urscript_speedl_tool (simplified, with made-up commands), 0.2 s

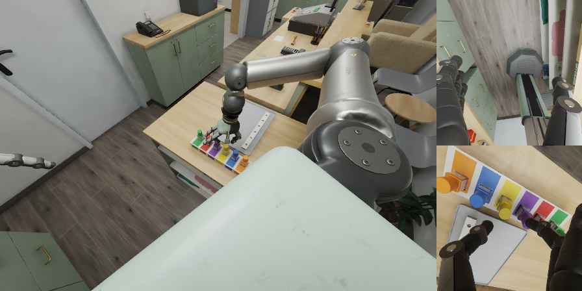R 35 562 389, -7 100 0, -100 -7 3, 47, tips 0 -33 145, 23 95 135, 0 32 147, -23 93 137. L -481 325 108, 0 100 0, 79 0 62, 126, tips 0 76 145, 23 -74 147, 0 -74 147, -23 -74 147. Base. Head -38 57. Camera 1579, 0 84 54, 100 0 0

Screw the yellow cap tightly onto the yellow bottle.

right: speedl(in_tool([0.017, 0.061, -0.152, 0.10, 0.09, -1.40]), a=5)
right: rq_move(115)
right: set_thumb([0.000, -0.036, 0.000])
right: set_index([0.000, 0.000, 0.000])
right: set_middle([0.000, 0.035, 0.000])
right: set_ring([0.000, 0.019, -0.018])
left: speedl(in_tool([0.000, 0.000, 0.000, 0.00, 0.00, 0.00]), a=5)
left: rq_move(0)
left: set_thumb([0.000, 0.000, 0.000])
left: set_index([0.000, 0.000, 0.000])
left: set_middle([0.000, 0.000, 0.000])
left: set_ring([0.000, 0.000, 0.000])
set_base([0.000, 0.000, 0.00])
set_head([0.00, 0.00])
